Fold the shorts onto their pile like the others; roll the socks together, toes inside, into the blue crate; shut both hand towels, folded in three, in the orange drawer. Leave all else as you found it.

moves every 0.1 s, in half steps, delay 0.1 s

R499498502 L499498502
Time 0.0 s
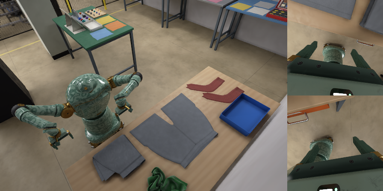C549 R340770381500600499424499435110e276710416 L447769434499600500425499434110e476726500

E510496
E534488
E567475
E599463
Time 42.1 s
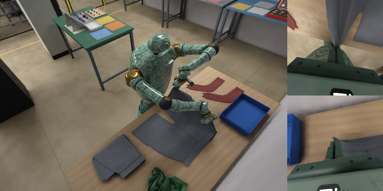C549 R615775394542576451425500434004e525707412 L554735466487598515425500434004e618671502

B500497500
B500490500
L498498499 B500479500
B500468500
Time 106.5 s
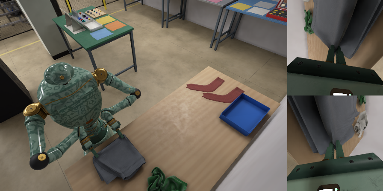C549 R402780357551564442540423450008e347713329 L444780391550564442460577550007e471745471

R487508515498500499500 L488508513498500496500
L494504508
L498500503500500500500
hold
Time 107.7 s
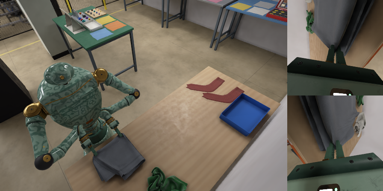C549 R399782361553559440537419454008e347721331 L441782395553559439463580547007e469748473

R497500508495500494500 L495502506495500494500
R496500505495500496500 L496500505496500495500
R496500505497500498500e485524504 L495500504497500498500
Re480526503 L496500505497500498500
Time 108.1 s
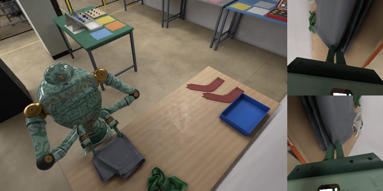C549 R398782362555555437534417457008e347725333 L440783396555555437466583544007e468749474

R498500503498500499500 Le502498497
R499500502498500499500
hold
hold
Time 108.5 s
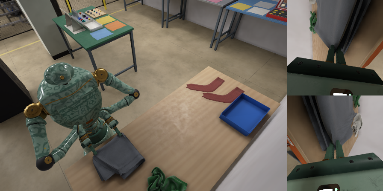C549 R398783362555554437533416457008e344729333 L440783397555554437467584543007e468749474

R499498502500500500497 L500498500500500500497
R499498502500500500504
hold
hold
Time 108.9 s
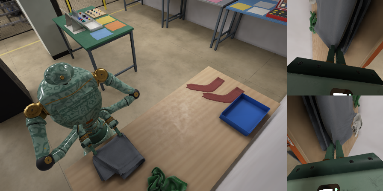C549 R398783362555554437533416457007e344729333 L440783396555554437467584543006e468749474

R500500500500500500510 L499500502500500500503
hold
R500498500500500500491 L499498502
hold
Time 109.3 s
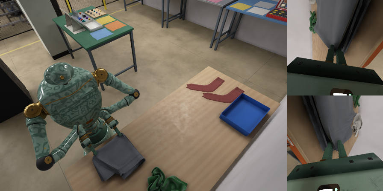C549 R398783362555554437533416457017e344729333 L440783397555554437467584543009e468749474

hold
hold
R499500502500500500508 L499500502500500500507
hold
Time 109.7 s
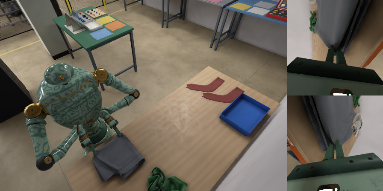C549 R398783362555554437533416457011e344729333 L440783397555554437467584543009e468749474

R499498502 L499498502
hold
hold
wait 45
R500500500500500500508 L500500500500500500507
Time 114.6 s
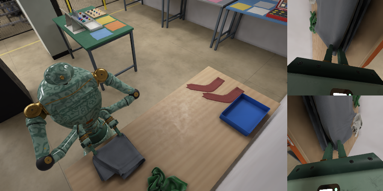C549 R398782362555554437534416457016e344729333 L440782397555554437467584543016e468749474

R499498502 L500498500
hold
hold
R498498499500500500504 L499498502500500500505
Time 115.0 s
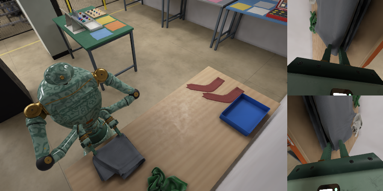C549 R397782363555554437534416457024e344729333 L440782397555554437467584543023e468749474

R497498500502500501500 L498498503502500501500
R494500501506500505500 L499498504505500504500
R488500499510500510500 L502500511509500509500
R481498496513500512500 L507500518512500511500
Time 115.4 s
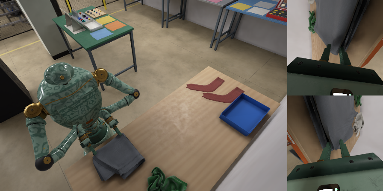C549 R397782362554558439536418455028e344728333 L440782397554557438465582545028e468749475

R473498493515500513500e484458481 L510498524513500512500
R468498489515500513503e478454479 L512496528513500512500
R465496487515500513500 L513496529513500512500
R465496487517502515500e454468479 L515496531515500511503
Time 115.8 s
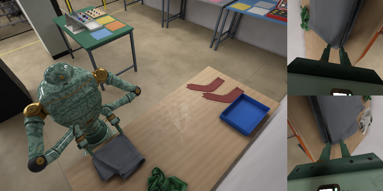C549 R391782361548569446543428446031e340720329 L442782403548567444458574553028e471745479

R468494486517502515500 L516494526515500511500
R472492484515500516504 L513492522515500513504
R476490482519500519500 L515490516520498517500
R481486479522500521504 L516486512523498519504
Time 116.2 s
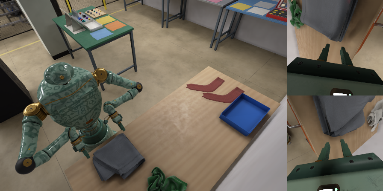C549 R384781358540580455551440438035e330712324 L445780408541578452451563560035e475740484

R485480477523500522500 L519480509523500519500
R489476475523502522504 L521476505523500519504
R492472474523502522500 L522472504523500519500
R494468471523502519504 L522470504523500519504
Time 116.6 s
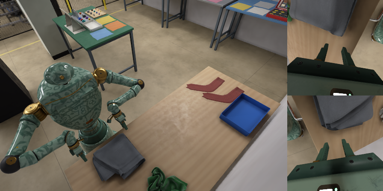C549 R381776353526592470558460429043e321700322 L450776410529590467443544569043e479731483

R494466468521504515500 L524468505520494520500
R492466467518510513503 L526466504517488517503
R492462467515514511500 L530462502514482515500
R494460464513518509503 L533460502512480514503
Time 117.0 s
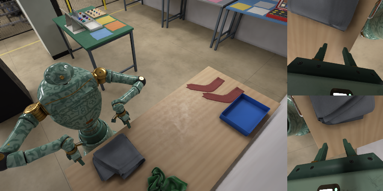C549 R380769346515598483558478421050e313691323 L455769410518597481434526571050e483722482

R495456462513520509500 L536458502509478514500
R497454460511520508504 L537456500509478514503
R498450459511520508500 L540452499511478513500
R498450459511518508500 L542450501511478513500
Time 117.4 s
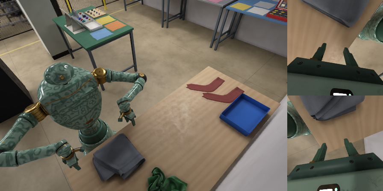C549 R379759337507599491547489412057e309685324 L463759410509599491421513560056e485714482

R499454460510516507500 L540452499509480511500
R499458464508516506503 L536458499507482510504
R500466473506512505500 L527468497507486508500
R500476480505508504500 L518476499505490504500
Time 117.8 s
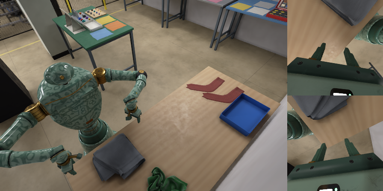C549 R379750329501600499536498407060e308681325 L471750410501600498413502549060e486707481

R500488490 L510488500
hold
L499500502502500501500
hold
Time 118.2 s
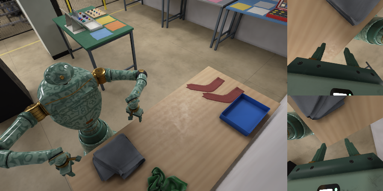C549 R379747327500600500534500406060e308679325 L473747410500600500411500546060e486704480

L500498500500500500500
hold
hold
L499500502 B500501500
B501504500
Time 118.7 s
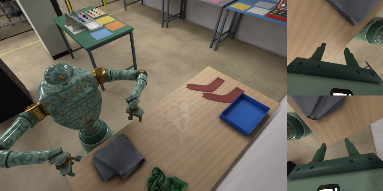C549 R379747327500600500534500406060e308679325 L473747410500600500411500546060e486704480

B501508500
B502513500
B503518500
B503522500
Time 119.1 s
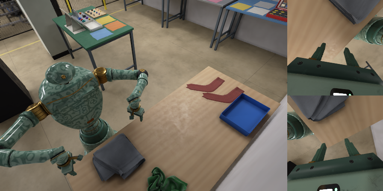C549 R382747329500600500534500406060e311679327 L476747411500600500411500546060e489704482

B504526500
B505530500
B505534500
B505538500
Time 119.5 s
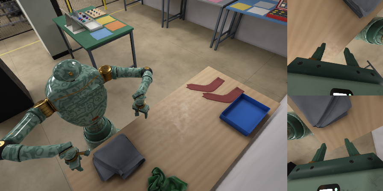C549 R391747335500600500534500406060e320679333 L485747417500600500411500546060e498704488

B506541500
B507545500
B508549501
B508552501
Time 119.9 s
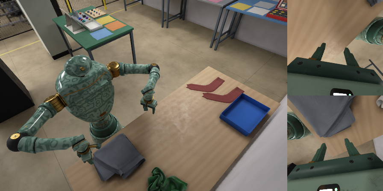C549 R406747345500600500534500406060e335679343 L500747427500600500411500546060e513704498

B508555500
B509557500
B509560500
B510563500
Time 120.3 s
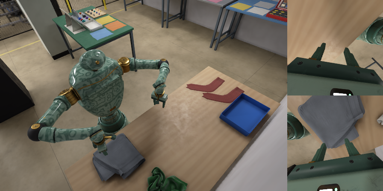C549 R426747358500600500534500406060e355679356 L520747440500600500411500546060e533704511

B510565500
B510567500
B510569500
B511570500
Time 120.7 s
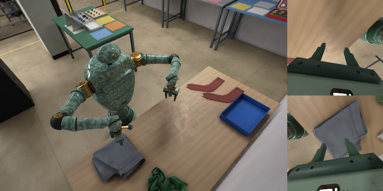C549 R450747373500600500534500406060e379679371 L544747456500600500411500546060e557704526

B511571501
B511572501
B511572500
B511572500
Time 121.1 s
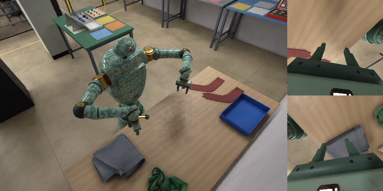C549 R477747390500600500535500406060e406679388 L570747473500600500411500546060e583704543

B511573500
B511572500
B511572500
B510571501
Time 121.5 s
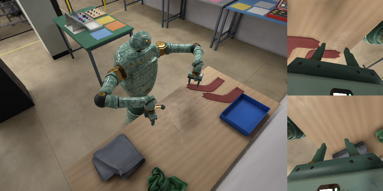C549 R503747407500600500535500406060e432679406 L597747490500600500411500546060e610704561

B510570501
B511569500
B511567500
B510566500
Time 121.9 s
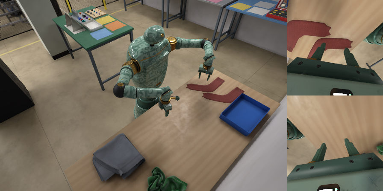C549 R529747425500600500535500406060e458679422 L623747507500600500411500546060e636704578

B509564500
B509561500
B509558500
B509555500
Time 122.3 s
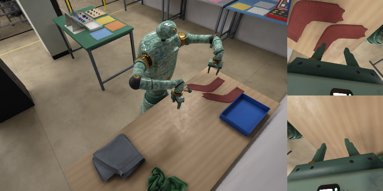C549 R553747440500600500535500406060e482679438 L646747523500600500411500546060e659704593

B508552501
B507550501
B507546500
B507543500
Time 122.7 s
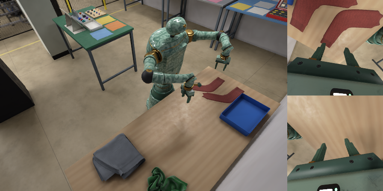C549 R573747453500600500535500406060e501679450 L666747536500600500411500546060e679704606

B506539500
B505535500
B504531500
B504526500
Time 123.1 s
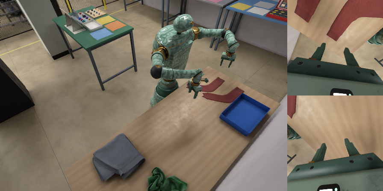C549 R587747462500600500535500406060e516679460 L681747545500600500411500546060e693704616

B504522500
B503518500
B502514500
B501510500
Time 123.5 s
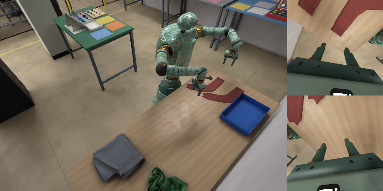C549 R596747467500600500535500406060e524679465 L689747551500600500411500546060e702704621

hold
hold
hold
hold
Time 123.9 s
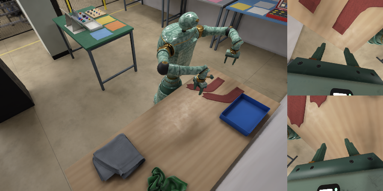C549 R598747469500600500535500406060e527679467 L691747552500600500411500546060e704704623

hold
R508502506500496500500 L505500494498496499500
R514504511500492500500 L509502482496490499497
R523508517500488500500 L514506468494486498500
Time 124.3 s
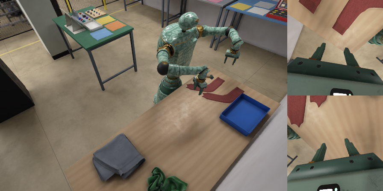C549 R598748469500600500536500407060e527679467 L691747552500600500410500545060e704704622

R529512521500484500497 L520508460492482497500
R535516526500480500500 L524512453490476497500
R539520529500478500500 L525514449488472496500
R541520528500476500500 L526516447486472495500
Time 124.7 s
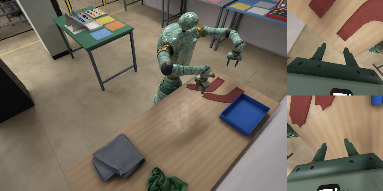C549 R604750474500600500546500411057e534680466 L695749543502600495405503532057e703706617

R539522529500476500497 L524518448486472495496
R537522527498476499500 L521520451486472495500
R537524525500476497500 L522520454486472495500
R534524525501476498500 L522522457486470495500
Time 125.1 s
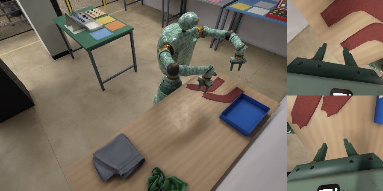C549 R613755480500600500561500421054e544683466 L700753532507599487401508511053e702709611

R532526524500478500497 L521524458486470495497
R532526521500478500500 L519524461486472495500
R531528523500476500500 L517524463488472496500
R529528521500476500500 L516526465488472496500
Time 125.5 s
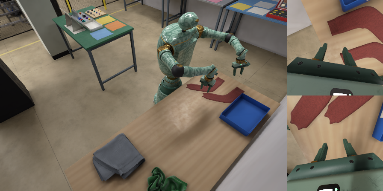C549 R620761484500600500574500433051e553687467 L705759523513597480401511488050e701713606

R527528517498476499497 L514528468486472495500
R527528517501478498500 L511528471486474495500
R524528518501480498500 L509528474488474496497
R524532518500482500500 L508534476487478498500
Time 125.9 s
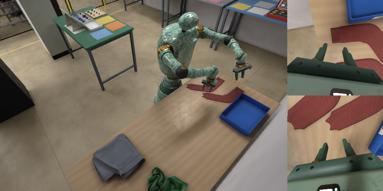C549 R627767488500600500585500447048e560693468 L708765516521595475406512467050e699717602

R525536516498484499500 L508538476486482499500
R524538518498484499500 L505542476486482499500
R523538517500484500500 L504542478487482498500
R519540514500484500500 L504544481488484499500
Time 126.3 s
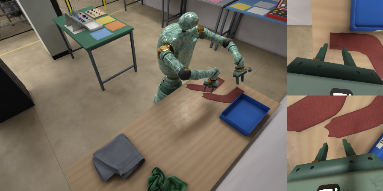C549 R632775492500600500591500459048e567699470 L710773510526592470413508452047e696723599

R517538510501486498500 L505544484487484500500
R511536508501486498500e516522509 L505542486487484500500
R506536505498486499500 L504538491488486499500
R502536504 L502534494494490498500
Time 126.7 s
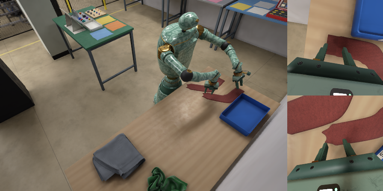C549 R636784494500600500595500469048e571705473 L712783506530589466420504440047e694729598

R500532500 L502532497
R500528500 L502528497498500499500
R499524502 L501522498
R499518502 L500516500
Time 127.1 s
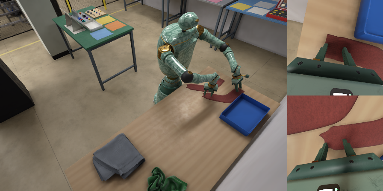C549 R636791494500600500596500472048e573710474 L712790505532588464422503437047e691732597

R500512500 L500512500
R500506500 L500508500500500500497
R500504500500500500497 L499508502500500500496
R500504500
